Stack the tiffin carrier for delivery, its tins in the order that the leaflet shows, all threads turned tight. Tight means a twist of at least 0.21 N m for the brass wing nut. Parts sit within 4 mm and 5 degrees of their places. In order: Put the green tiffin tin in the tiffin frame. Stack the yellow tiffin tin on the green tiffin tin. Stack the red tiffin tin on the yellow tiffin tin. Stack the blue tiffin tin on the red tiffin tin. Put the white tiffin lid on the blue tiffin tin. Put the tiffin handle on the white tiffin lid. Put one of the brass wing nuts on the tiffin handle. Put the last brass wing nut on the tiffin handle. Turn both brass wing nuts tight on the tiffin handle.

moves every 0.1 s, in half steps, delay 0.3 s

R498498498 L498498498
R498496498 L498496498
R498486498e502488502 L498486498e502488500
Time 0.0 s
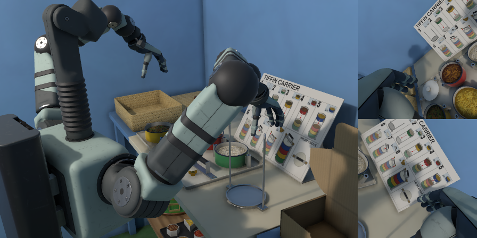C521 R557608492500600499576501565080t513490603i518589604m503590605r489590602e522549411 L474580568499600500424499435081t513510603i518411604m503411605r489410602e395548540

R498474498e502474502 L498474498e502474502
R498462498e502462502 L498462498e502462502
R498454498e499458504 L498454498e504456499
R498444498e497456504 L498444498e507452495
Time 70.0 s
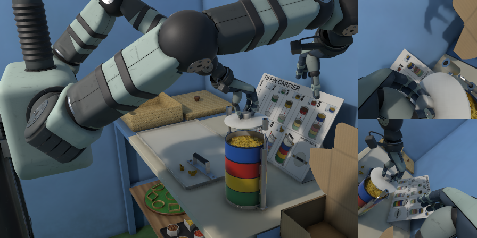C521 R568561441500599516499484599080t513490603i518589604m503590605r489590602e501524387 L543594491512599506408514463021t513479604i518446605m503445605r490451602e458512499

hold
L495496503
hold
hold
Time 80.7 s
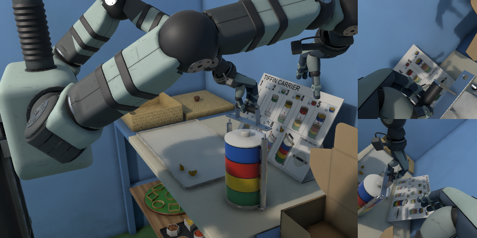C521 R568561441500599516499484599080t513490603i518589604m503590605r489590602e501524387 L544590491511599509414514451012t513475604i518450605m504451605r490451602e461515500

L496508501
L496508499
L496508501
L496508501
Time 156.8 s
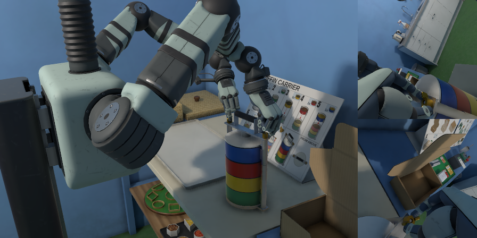C521 R553603476487597520561524424004t512528604i513553605m506538553r492536548e517518433 L533603507513597479493522597006t512475605i513448605m506463562r492466555e464528545

R497478495516388476500t500499500i500501500 L499478496487390522500t501500500i500497501
R499482496516388476500t500497500m500499504r500498503 L498482498487390522500t502502501
R501488496515390478500m500498506r500499504 L500488498485392522500
R503494496515394478500t501498500m500499505r500499504 L502494498487396522500
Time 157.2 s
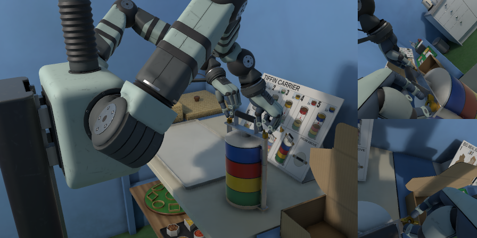C521 R553601476487597520596518479006t512527604i513554605m506539552r492537547e519509415 L533600507512597480434523572005t510473604i513448605m506463562r492466555e450524550

R505498497515400480500r500499505 L502496498487402520500t501501500e531450444
R503500496515404482500m500500502 L500498498487406518500
R502500498515404480500i499500500r500499504 L498498498487406520500
R500500498515402480500 L498498498489404521500
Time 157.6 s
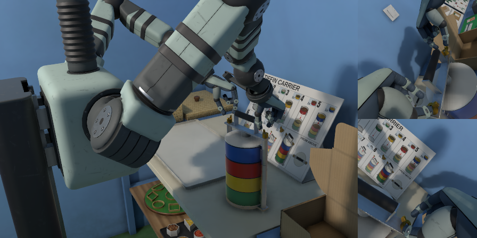C521 R553599475486597519582500557008t512525604i513555605m506537558r492535551e527513392 L532598507512597481401512501008t512475605i513446605m506463562r492466555e450514542

R500500498515398478500m499500502 L498498498487398522500
R500498498516392476500 L498500500487392522500
R500500500516386476500 L498500500486388524500
R498500502516386476500m500500502 L498500500484386524500e568528437
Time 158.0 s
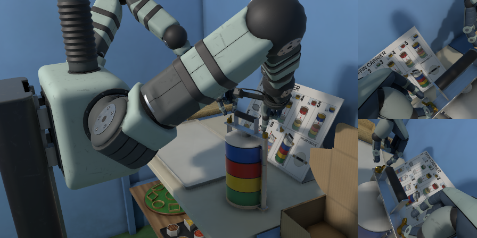C521 R553599475486597520524484596008t513525604i513555605m506537559r492534555e534523383 L532598507512597481423497436008t513476604i513446605m506463562r492466555e462504520

R498502502516386476500 L498502500484386524500
R496504501516386476500 L496506499484388524500
R494514501511416481500 L496514499487418516500
R494526499503462492500 L496526497495464507500
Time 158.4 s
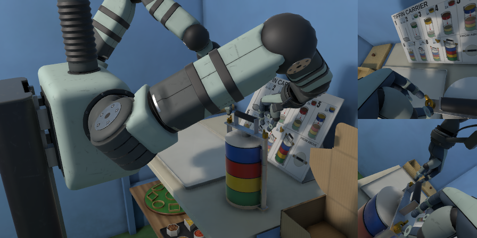C521 R554599475487597520442476578008t513525604i513555605m505536561r492534555e540531396 L533597507512597480497481402008t513476604i513446605m506463562r492466555e475508505

R492526499495518503500 L494526499502516498500
R494516497490570515500 L494518499508560487500
R497506495492570515500 L496508497508560485500
R496500497495536507500 L496502497503532492500
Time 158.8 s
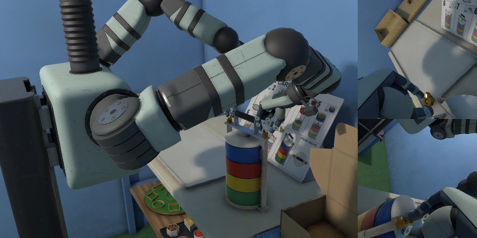C521 R554603476486597520411479541008t513525604i513555605m505536562r492534555e541535404 L533602507512597480543477413008t513476604i513446605m506463562r492466555e482514503

hold
Li500502500
hold
Li500502500
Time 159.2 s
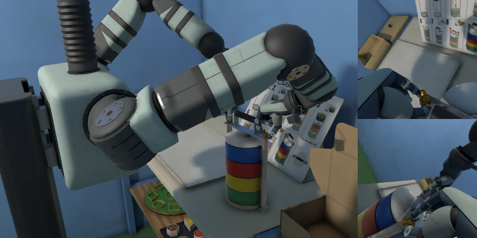C521 R553604475487597519434477572008t512524604i513555605m505536562r492534555e540533397 L532603507512597480511479403009t513476604i513444606m506463562r492466555e479511506

R494498497
R494498497
R496498497 Li500502499
hold
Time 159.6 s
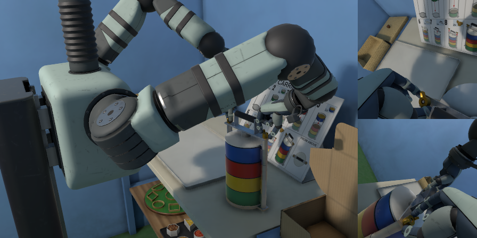C521 R554605475486597519434477572008t512524604i513555605m505536562r492534555e540533397 L532603507512597480511479403009t513476604i513445606m506464562r492466555e479511506

hold
Li500502499
R498498500500502500500t500501500i500498500 L496498497500502500500t500498500i500501500
R498498500500512502500t500500501i500499500 L496498499502508498500t500499500i500502500
R498496502497528506500t501504499i501495499r500500499e500502474 L496498501505520495500t500494499i501506499m500500499r500500499
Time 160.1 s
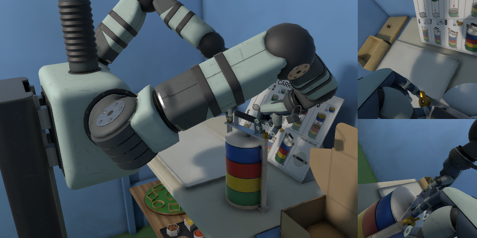C521 R553604475486597519434477572008t512524604i513555605m505536562r492534555e540532397 L532603507512597480511478403009t513476604i513445605m506464562r492466555e479511506

R498496500494556511500t500501500i500499500r500499500 L494498501505540491500t501491497i502510497m500500497r500500497
R496498499489578517500 L496500501508558489500t500492498i501509498
R496498499489584519500t501505499i500496499 L496500501508564487500t499494498i501508498m500500497
R498498502489582517500t502510497i501491497m500500497r500500498 L498498502508562485500t498494498m500500497r500500498
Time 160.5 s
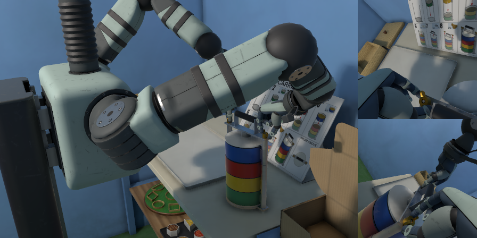C521 R554604475486597520453476585007t512525604i513553605m505537562r492534555e540532391 L532603507512597481495481402007t514474604i512445606m506463561r492466554e476509507

R498500502489578517500t503511497i502490497 L500500502508558487500t498493498i502510497r500500498
R498500502489576517500t503507498i501494498r500500497 L498500502508556489500m500500497r500500498
R496498499490574515500t503504499i500496499m500500497 L496500501506554489500t498492498i502509497r500500498
R496500501490570515500t504505499r500500498 L498500502506552489500m500500497r500500498e475510561
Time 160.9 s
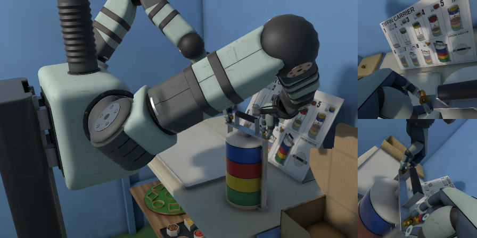C521 R553604475486597520514482597004t510527604i513552605m505537560r492533554e536526384 L532604507512598481450490414004t516472604i513447605m506463557r492466552e470506513

R498500502490566515500t504506499i500494499m500500497r500500498 L498500502506550489500r500500498
R498500500490564513500t505508498i500493498m500500497r500500498 L500500502506548489500
R498500500492562513500t506509498i501493498r500500498 L500500502505546491500t495493498m500499498r500499498
R498500500492558513500i500493498m500500498r500500498 L498500502505542491500
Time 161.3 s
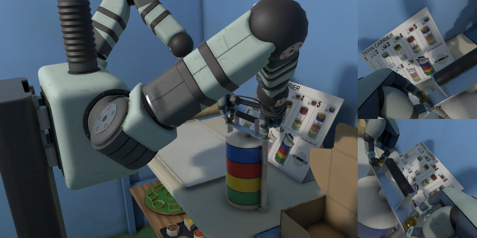C521 R553604475486597520562493578005t508527604i514552605m505537557r492533552e532519388 L532604508512598481421498439003t518471604i513447605m506463554r492466549e464508525

R498500500492554513500t507510498i501492498m500501498r500501498 L498500500505540491500
R498500500492550511500i500493498 L500500500505538491500
R498500500494548511500e484494550 L500498500505536493500t493495498i502510497r500499500
R498500498495542509500t508510498i500493497r500501499 L500498500505532493500
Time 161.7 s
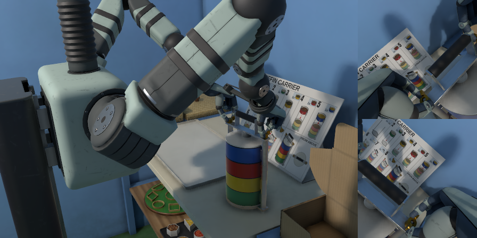C521 R553604476487597520589503545004t506527603i514550605m505537554r492534549e527513400 L532604508512597481406505467003t519470604i513447605m506462553r492465547e458512535

R498500498497526506500
L498498498500508498500
Lt491495498
Ri500494499m500500499r500501499
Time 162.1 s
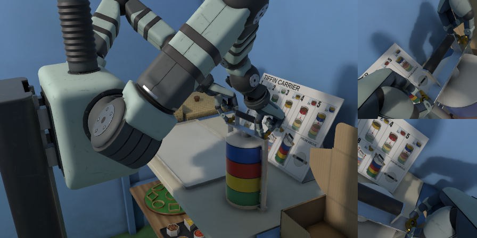C521 R553604476487597520598509519003t504527603i515549604m505538553r492535548e524512409 L532604508512597481401510487003t520470603i513447605m506462552r492464547e454515541

R498498498500504502500 L498498498500506498500
R499500496497518504500 L502500500503526494500t495495499
R499500496495532505500 L508500503503546492500
R498500498495534505500 L505500505503550490500
